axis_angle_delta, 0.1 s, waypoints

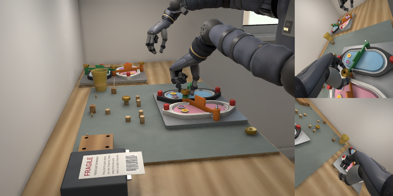R 519 -369 146, 1 0 -100, 97 26 1, 18, tips 15 31 124, 23 64 125, 6 63 125, -10 41 66, -21 39 60. L 478 8 76, -1 0 -100, -65 76 1, 18, tips 16 -23 124, 16 -70 125, 6 -44 70, -10 -40 61, -22 -41 56. Base. Camera 682 869 360, -8 -94 -33, -99 10 -3

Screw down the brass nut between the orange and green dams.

right position: 0.0 0.0 0.0; gripper: 1.8; thumb: 0.0 0.0 0.0; index: 0.0 0.0 0.0; middle: 0.0 0.0 0.0; ring: 0.0 0.0 0.0; little: 0.0 0.0 -0.1
left position: 0.1 0.0 0.1; rotation: 0.00 -0.01 1.00 38.5; gripper: 1.1; thumb: -0.1 -0.4 0.0; index: -0.1 0.4 0.0; middle: 0.0 0.0 0.3; ring: 0.0 0.0 0.5; little: 0.1 0.2 0.4
base: 0.0 0.0 0.0
